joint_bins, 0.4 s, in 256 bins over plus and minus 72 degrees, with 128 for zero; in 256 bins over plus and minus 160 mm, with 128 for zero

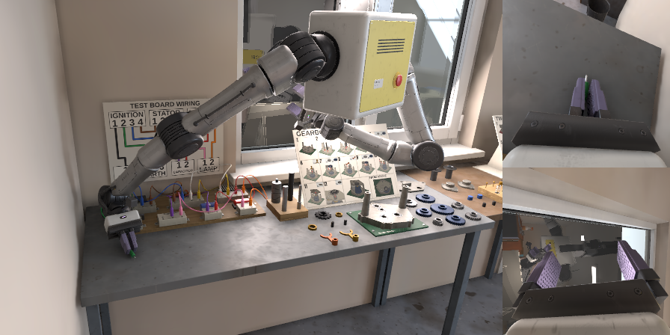R joints -33 6 -35 139 34 18 6, 283 -63 1145, 85 20 48, -52 38 76, 94. L joints 44 45 -89 33 78 -94 -20, 325 603 783, -77 17 -62, 21 98 0, 9. Torso joints 462. Base. Camera -616 1081 1411, 65 -67 -35, -71 -70 3

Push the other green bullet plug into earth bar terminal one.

128 128 128 128 128 128 128 255 131 156 135 182 128 133 149 1 128 128 128 128
